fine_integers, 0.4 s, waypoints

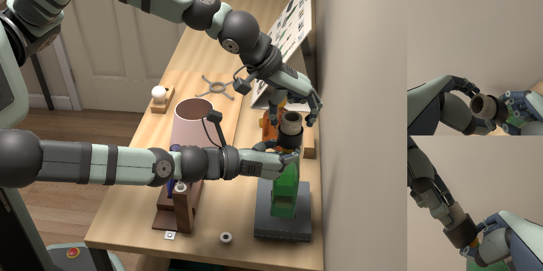R 661 244 988, 25 95 -20, 97 -25 -1, 14, tips 13 22 104, 14 59 105, 5 38 53, -8 36 46. L 664 250 1051, 2 0 -100, -90 -43 -2, 51, tips 13 -7 105, 20 -71 105, 5 -71 105, -8 -34 55. Base. Camera 829 -373 1545, -38 67 -64, 89 46 -5
66133,24371,98805,-15657,-11995,-12659,1386,1297,2178,10395,1363,5877,10489,534,3771,5295,-831,3581,4642,66379,25002,105138,-26439,16775,-279,5116,1290,-718,10481,2027,-7108,10535,501,-7079,10509,-840,-3402,5524,0,0,0

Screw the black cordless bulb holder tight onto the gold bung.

66195,24350,98583,-15696,-12015,-12640,0,1629,6078,8299,1969,1880,8181,534,3773,5286,-829,3585,4634,66543,24963,105003,-31137,4163,-219,5125,1286,-680,10479,2030,-7101,10538,499,-7094,10513,-838,-3406,5540,-3,-2,-5
